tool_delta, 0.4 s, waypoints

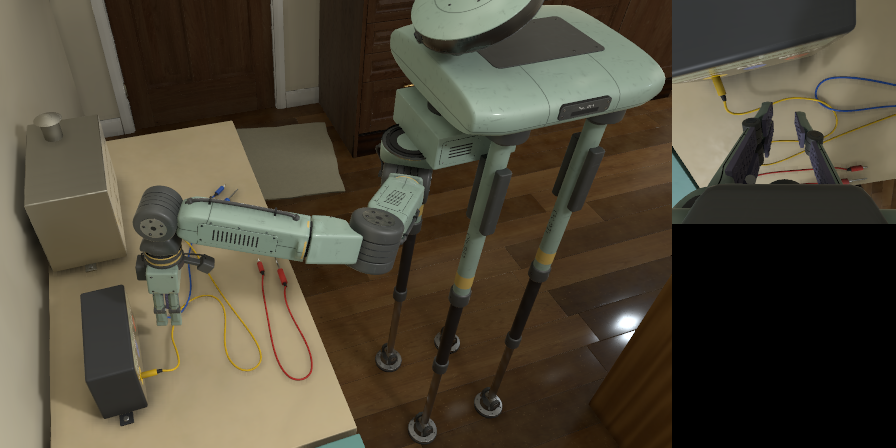R -286 892 693, -9 100 -1, -12 0 99, 28. Base. Camera 1859, 2 69 72, 100 -3 0

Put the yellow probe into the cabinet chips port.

R518648502493503554499 B500500500
